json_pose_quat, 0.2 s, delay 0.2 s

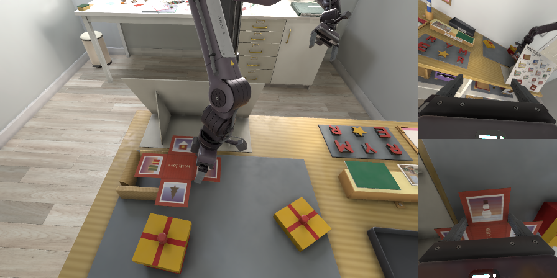R 185 -672 97, -22 -12 -97, 49 -87 0, 93. L 350 53 234, 19 -90 -39, -83 -36 43, 110. Base. Camera 412 -973 631, -37 57 -74, 84 54 0
{"right": {"position": [0.185, -0.672, 0.097], "rotation": [0.031, 0.960, 0.252, -0.121], "gripper": 0.093}, "left": {"position": [0.350, 0.053, 0.234], "rotation": [0.440, 0.755, -0.356, 0.332], "gripper": 0.110}, "base": [0.000, 0.000, 0.000]}

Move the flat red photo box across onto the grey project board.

{"right": {"position": [0.112, -0.719, 0.093], "rotation": [0.031, 0.960, 0.253, -0.115], "gripper": 0.090}, "left": {"rotation": [0.441, 0.754, -0.356, 0.332]}}
